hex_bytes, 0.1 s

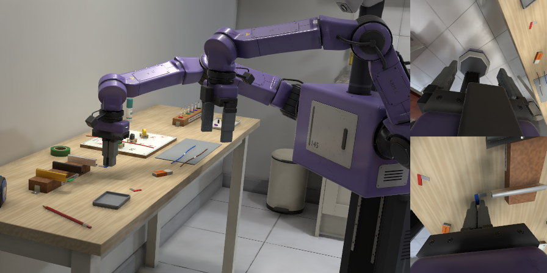R -235 509 1650, 1 100 0, -95 1 31, 7. L 56 343 1425, 0 100 0, -45 0 89, 94. Camera 1353, 2 24 97, 100 -8 0

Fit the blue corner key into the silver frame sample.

801809804800800800FFF800800800800800800000
